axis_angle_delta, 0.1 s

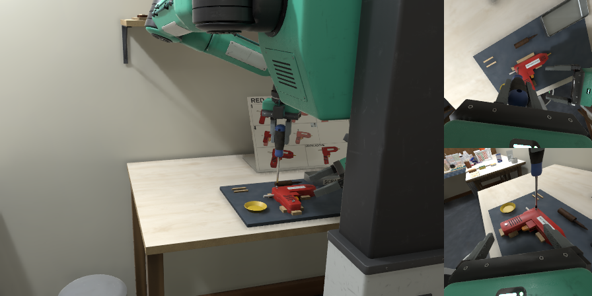R 410 -141 84, 30 83 -47, 94 -34 0, 110. L 508 -60 204, 5 -2 -100, -61 -79 -2, 31. Base. Camera -686 461 562, 92 -26 -29, -27 -96 1

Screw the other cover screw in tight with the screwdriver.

right position: 0.0 0.0 0.0
left position: -0.1 0.1 -0.1; rotation: 0.03 0.00 -1.00 27.9; gripper: 0.0
base: 0.0 0.0 0.0
